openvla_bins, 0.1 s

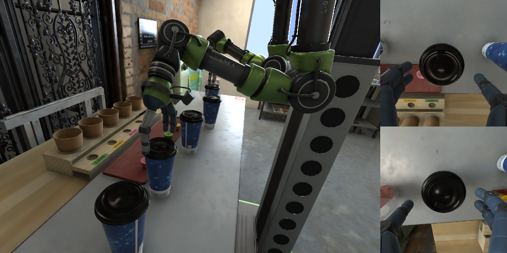R 137 -271 1155, -7 90 43, -27 40 -88, 106, tips 0 -62 146, 12 61 147, -12 61 147. L -81 26 502, -7 90 43, -35 39 -85, 106, tips 0 62 145, 12 -61 147, -12 -61 147. Base. Camera 438, 7 -90 -43

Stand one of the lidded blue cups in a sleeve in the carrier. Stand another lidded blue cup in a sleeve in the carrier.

128 135 132 128 128 128 215 128 128 128 128 128 128 128 128 128 127 134 131 128 128 128 215 128 128 128 128 128 128 128 128 128 128 128 128
